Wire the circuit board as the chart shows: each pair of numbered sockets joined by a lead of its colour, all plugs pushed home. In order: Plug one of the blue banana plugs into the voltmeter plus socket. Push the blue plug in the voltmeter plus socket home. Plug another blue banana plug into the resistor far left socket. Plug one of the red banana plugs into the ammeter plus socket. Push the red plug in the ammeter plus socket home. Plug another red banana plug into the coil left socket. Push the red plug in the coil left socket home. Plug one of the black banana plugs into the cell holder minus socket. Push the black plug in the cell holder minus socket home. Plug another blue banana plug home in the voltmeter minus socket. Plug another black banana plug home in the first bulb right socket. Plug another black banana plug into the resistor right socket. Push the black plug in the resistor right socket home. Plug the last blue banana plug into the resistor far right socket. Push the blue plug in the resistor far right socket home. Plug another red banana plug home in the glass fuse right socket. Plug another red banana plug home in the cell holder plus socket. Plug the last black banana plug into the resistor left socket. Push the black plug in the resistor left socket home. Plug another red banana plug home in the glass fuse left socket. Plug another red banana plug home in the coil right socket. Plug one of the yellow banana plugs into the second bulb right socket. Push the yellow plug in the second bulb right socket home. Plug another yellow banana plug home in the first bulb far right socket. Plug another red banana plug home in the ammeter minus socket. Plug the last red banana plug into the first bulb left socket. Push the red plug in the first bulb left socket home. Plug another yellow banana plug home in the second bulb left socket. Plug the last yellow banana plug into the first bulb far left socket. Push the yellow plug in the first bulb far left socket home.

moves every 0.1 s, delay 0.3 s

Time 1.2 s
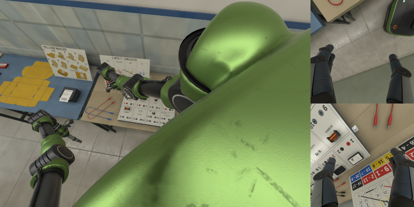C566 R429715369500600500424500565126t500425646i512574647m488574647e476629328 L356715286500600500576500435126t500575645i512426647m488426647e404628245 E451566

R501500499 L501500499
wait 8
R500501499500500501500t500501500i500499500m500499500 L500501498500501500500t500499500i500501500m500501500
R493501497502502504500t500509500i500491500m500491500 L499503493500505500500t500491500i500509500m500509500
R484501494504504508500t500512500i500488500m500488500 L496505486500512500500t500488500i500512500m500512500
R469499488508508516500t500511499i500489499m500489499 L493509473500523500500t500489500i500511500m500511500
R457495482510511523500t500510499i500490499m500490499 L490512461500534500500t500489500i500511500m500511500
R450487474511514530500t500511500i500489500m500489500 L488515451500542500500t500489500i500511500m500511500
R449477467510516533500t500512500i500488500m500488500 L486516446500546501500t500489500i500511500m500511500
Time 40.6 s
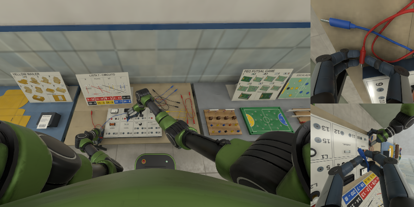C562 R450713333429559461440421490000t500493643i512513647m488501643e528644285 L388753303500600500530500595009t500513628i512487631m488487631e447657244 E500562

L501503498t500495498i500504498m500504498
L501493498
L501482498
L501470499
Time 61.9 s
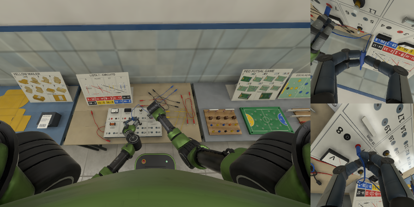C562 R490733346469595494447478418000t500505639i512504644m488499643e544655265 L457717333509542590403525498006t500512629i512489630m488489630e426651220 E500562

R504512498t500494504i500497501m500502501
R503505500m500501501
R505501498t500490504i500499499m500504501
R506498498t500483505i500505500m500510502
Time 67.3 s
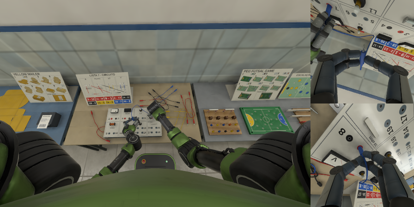C562 R490734346470595494447478418000t500496643i512510645m488499643e543655266 L457717333509542590403525498006t500512628i512489630m488489630e426651220 E500562

R502505497t500499499i500496498m500507501
R501503496t500487503i500507501m500517503
R501501496t500485503i500509501m500517503
R500499497t500484503i500509501
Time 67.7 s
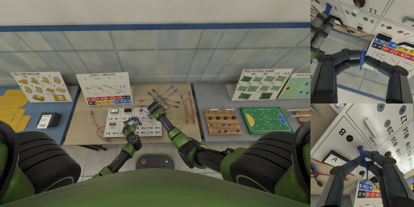C562 R491734346470595494447478418000t500496643i512510646m488500643e544655265 L457717333509542590403525498006t500512628i512489630m488489630e426651219 E500562

R500497498t500492501i500505501
Rt500499500i500501500
R500498499
R500495500t500502500i500499500
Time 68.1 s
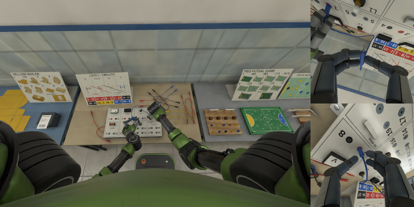C562 R491733344470595494447478418020t500480646i512518646m488516646e544655263 L457717332509543590403525498006t500512628i512489630m488489630e426651218 E500562

R500491500
R500488500
R500487499
R500490500
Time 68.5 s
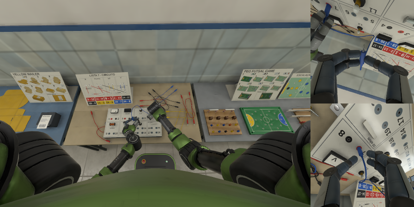C562 R491732344470595494447478418020t500481646i512518646m488518647e544655263 L457717332509543590403525498006t500512628i512489630m488489630e426651218 E500562

hold
hold
hold
hold
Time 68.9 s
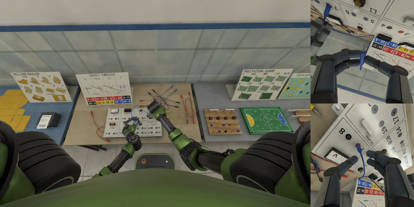C562 R491728344470595494447478418020t500481646i512518646m488518647e545655262 L457717332509543590403525498006t500512628i512489630m488489630e426651218 E500562

R499495499499500500500
R497489499497501499500t500498500i500502500m500502500
R490475499493504497500
R482464498487506494500 L501501500
R471452498481509491500 L506501500500501500500
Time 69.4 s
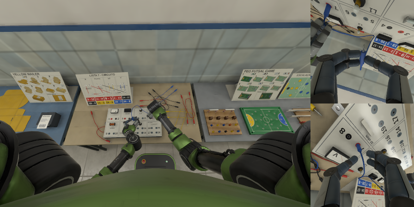C562 R491727344470595494447478418020t500481646i512518646m488518647e545655262 L457717332509543590403525498006t500512628i512489630m488489630e426651218 E500562

R465448496475511489500 L514501500500502501500
R465453494475512489500 L529500501499504502500
R471464492478510490500 L543500502498506503500
R481480491484507493500 L549499503498507504500
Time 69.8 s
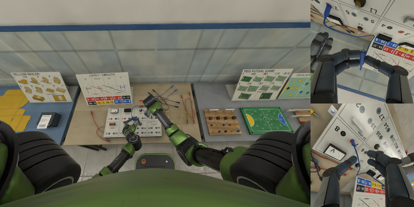C562 R486717344474595484441472424023t500479646i512520647m488519647e540653269 L458717333509543590403525498006t500512628i512489630m488489630e426651219 E500562

R490494491 L546499502498507504500
L534500501
L520500500499503501500
L509500499
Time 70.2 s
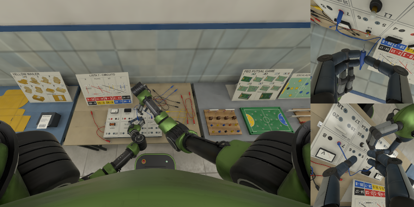C562 R477704341482591464429462440024t500479646i512520647m488520647e528646282 L469717333513544589402522503006t500512628i512489630m488489630e426653225 E500562

R500501499
hold
hold
R501505497499500500500
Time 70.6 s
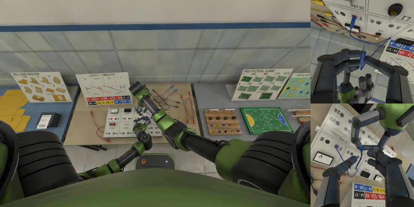C562 R476704340482590461428461443024t500479646i512520647m488520647e526645284 L477717334515546588402520507006t500512628i512489630m488489630e427654230 E500562

R501509495
R501515492
R501519490499500499500t500505500i500496500m500496500
R501519489i500495500m500495500
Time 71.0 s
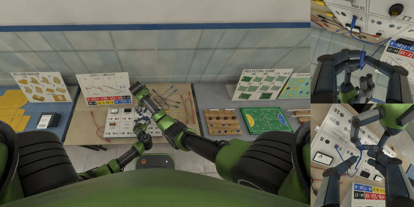C562 R476705339482590461428461443024t500479646i512520647m488520647e526645283 L478716333516546588402520507006t500512628i512489630m488489630e427654230 E500562

R502516491t500505500i500495500m500495500
R502511494t500505500i500495500m500495500
R501506496t500502500i500498500m500498500 Lt500495498m500506497
Rt500508497i500494498m500494498
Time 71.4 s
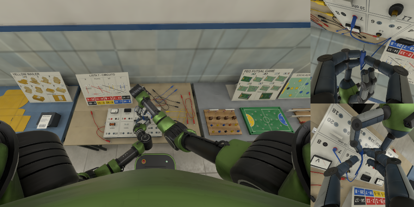C562 R476710337483590459428461443018t500482646i512517647m488517647e526645282 L478716333516546588402520507006t500512628i512489630m488489630e427654230 E500562

Rt500502500i500497500m500497500
Rt500507497i500495498m500495498
Rt500514493i500488495m500490495 Lt500496498i500503499m500503498
Rt500524486i500480491m500482491 Lt500499499i500501499m500501499
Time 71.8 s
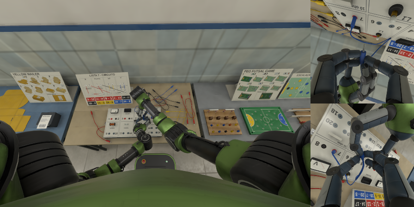C562 R476712336483590459428461443009t500487645i512514646m488512646e527646282 L478717333516546588402520507006t500512629i512489630m488489630e427654230 E500562

Rt500524485i500478489m500483491 Lt500501500i500499500m500499500
Rt500521488i500476489m500489495 Lt500502500i500498500m500497501
Ri500475488 Lt500503500i500496500m500496501
Rt500518491i500477489m500493497 L501501500t500504500i500495500m500495501
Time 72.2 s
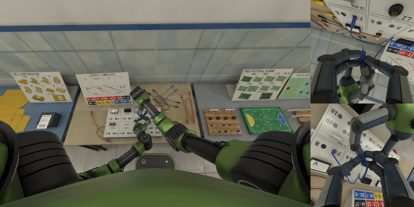C562 R476712335483590459428461443000t500493643i512513646m488502642e527646282 L478716333516546588402520507007t500513629i512489631m488490629e427654230 E500562

Rt500512495i500481492m500497499 Lt500506500i500494500m500493501
Rt500506498i500486494m500502501
Rt500505498i500487495m500502501 Lt500502500
L500501499m500499500
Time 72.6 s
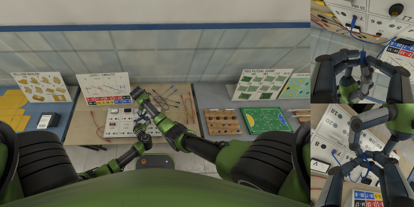C562 R476712335483590459428461443000t500494642i512513646m488499641e527646282 L478716334516546588402520507014t500517630i512486630m488486630e427654230 E500562

Rt500507497i500486495
R500499500 L500500496
R501498501 L499499492
R502496501501499501500 L496497484
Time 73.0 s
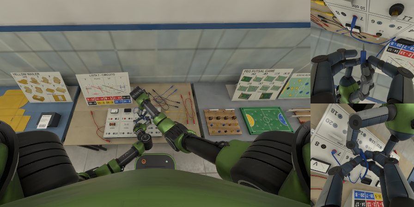C562 R476712335483590459428461443000t500492643i512513646m488502642e527646281 L478716334516546588402520507022t500521630i512481631m488481631e427654230 E500562

R504497500502497503500 L490495476501502499500t500496500i500503500m500503500
R513502493504492507500 L480495467503504498500t500498499i500501500m500501500
R522508484508487512500 L469496461504506497500t500497500i500503500m500503500
R533514473512481516500 L466497463505507496500t500498499i500502499m500502499
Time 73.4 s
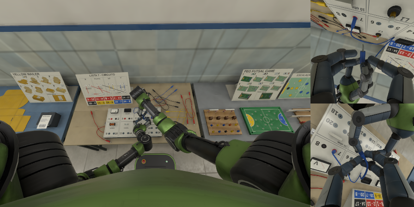C562 R476712336483590460428461443000t500492643i512513647m488502643e527646281 L477716332516546588402520507022t500520630i512481631m488481631e426654230 E500562

R538516466515479518500 L469498469504507496500t500500501i500501500m500501500
R535519467514481515500t500509496i500485493m500498499 L480499481t500499500m500501500
R527523474511485511500t500512495i500483492m500496498 L489500490
R516527484507491507500t500508497i500486494m500499500
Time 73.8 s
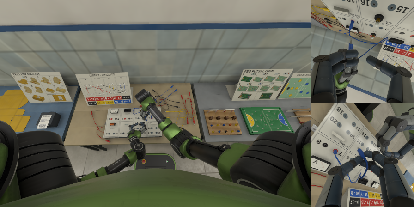C562 R482713332478591464440458432000t500492643i512513647m488502643e536652272 L470714320522542588403522513016t500517629i512484630m488484630e414649222 E500562

R508527493t500507497
R503521498
R501513499
hold
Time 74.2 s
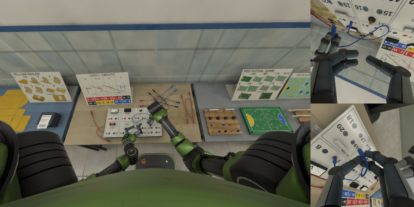C562 R491720324471591471460461417000t500492644i512513646m488501642e549657255 L464714316526540588405524518015t500516629i512484630m488485630e408645217 E500562

hold
hold
hold
R500504499502500501500
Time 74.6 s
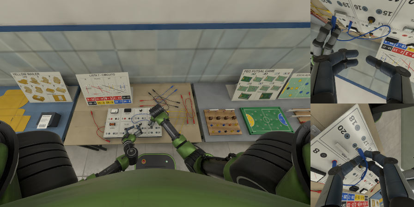C562 R492725323470591472462461416000t500492644i512513646m488501643e550657254 L464714316526540588405524518015t500516629i512484630m488485630e408645217 E500562

R500507499504500502500
R501512499507500503500
R501515498508500504500
R501517498507500503500
